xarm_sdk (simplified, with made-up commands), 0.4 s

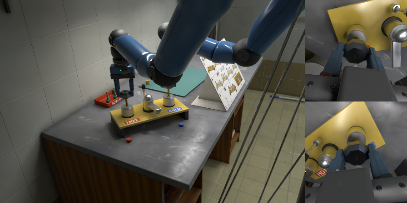R 555 -55 162, 0 1 -100, -61 -79 -1, 47. L 606 136 162, 0 0 -100, -61 -79 0, 47. Base. Camera -223 632 601, 71 -54 -45, -63 -78 -5
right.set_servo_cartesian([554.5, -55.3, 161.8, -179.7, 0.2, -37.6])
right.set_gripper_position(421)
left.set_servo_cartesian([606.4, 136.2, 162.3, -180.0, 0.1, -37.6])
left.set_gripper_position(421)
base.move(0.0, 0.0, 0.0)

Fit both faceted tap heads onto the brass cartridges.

right.set_servo_cartesian([553.5, -55.4, 136.5, -179.7, 0.2, -37.6])
right.set_gripper_position(333)
left.set_servo_cartesian([606.1, 136.1, 136.5, -180.0, 0.1, -38.0])
left.set_gripper_position(333)
base.move(-0.1, 0.0, 0.0)
